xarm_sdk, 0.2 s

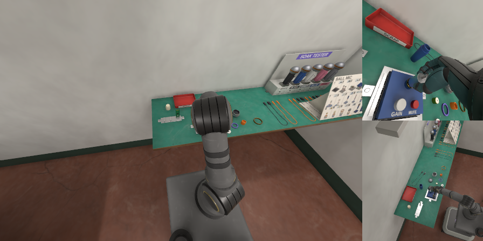R 515 -112 870, 2 1 -100, 88 -48 2, 20, tips 12 22 104, 20 54 105, 6 55 106. Base. Camera 14 145 1470, 62 -12 -78, -18 -98 0
arm.set_servo_cartesian([514.5, -112.4, 870.3, 179.1, -1.4, 61.6])
arm.set_gripper_position(213)
arm.move_thumb(12.1, 21.6, 104.4)
arm.move_index(20.5, 54.0, 105.3)
arm.move_middle(5.6, 54.7, 106.1)
base.move(0.0, 0.0, 0.0)

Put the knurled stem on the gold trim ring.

arm.set_servo_cartesian([515.0, -112.1, 868.3, 179.3, -0.7, 49.3])
arm.set_gripper_position(59)
arm.move_thumb(14.9, 34.0, 101.5)
arm.move_index(19.2, 47.6, 103.6)
arm.move_middle(5.2, 48.5, 103.8)
base.move(0.0, -0.1, 0.0)
